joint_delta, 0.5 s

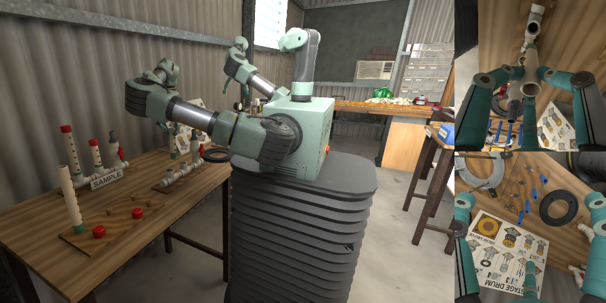R joints 120 -7 82 74 10 140 -37, 463 -439 345, 0 0 -100, 0 100 0, 142, tips 0 -82 147, 71 41 147, -71 41 147. L joints 107 20 -86 86 -120 127 69, 512 77 226, 0 0 -100, 69 72 0, 18, tips 0 18 145, 14 -8 145, -15 -10 146. Torso joints 251. Base. Camera -128 761 482, 45 -82 -35, -87 -49 0

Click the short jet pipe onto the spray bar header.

R499500500502501499499500 L456434534484454509649501t500474483i466519471m534521471 B500500500
